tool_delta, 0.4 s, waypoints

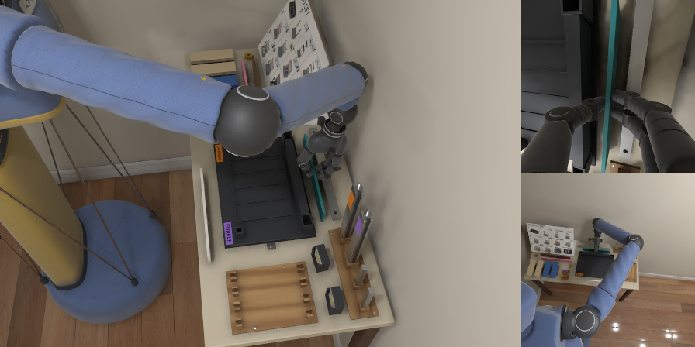R 163 1155 838, -18 98 -2, 98 18 13, 6, tips 0 -14 177, 15 14 178, -15 14 178. Base. Camera 2066, 0 81 58, 100 0 0

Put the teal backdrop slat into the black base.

R500498488500500500494t500530483i500476489m500476489 B500500500
